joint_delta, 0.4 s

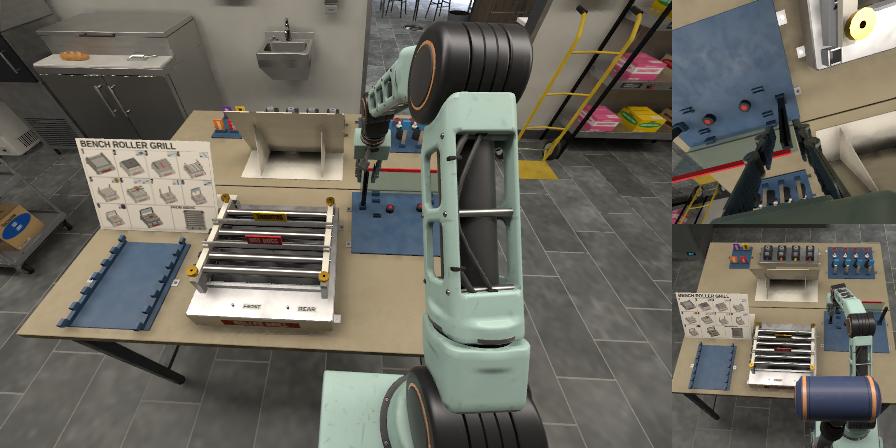R joints -5 42 4 84 -8 38 14, 676 76 158, 29 0 -96, 0 100 0, 32. Torso joints 442. Base. Head 3 50. Camera -3 139 717, 64 3 -76, 5 -100 0

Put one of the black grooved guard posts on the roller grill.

R499529497490498479501500 B500500500
